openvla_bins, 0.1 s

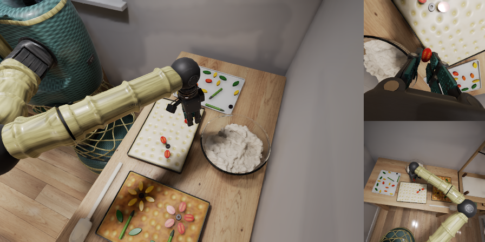R 39 -12 786, 13 53 84, -33 -77 54, 21. Camera 802, -4 -56 -83

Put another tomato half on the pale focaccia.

121 136 123 129 141 147 44
